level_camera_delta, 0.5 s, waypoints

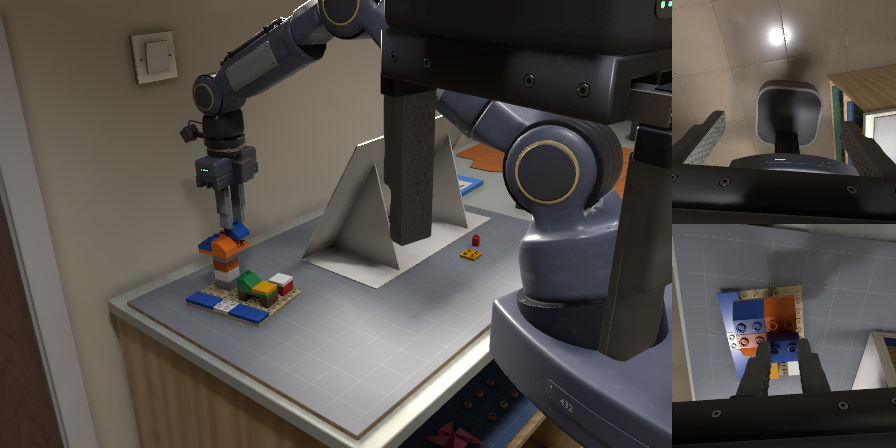R -196 430 1042, 0 100 0, 51 0 86, 24. L 68 123 244, 0 100 0, -55 0 83, 110. Base. Camera 577, -1 39 92, 100 3 0

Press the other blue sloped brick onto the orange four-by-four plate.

R497512499500500500476 L500500500500500500500 B500500500
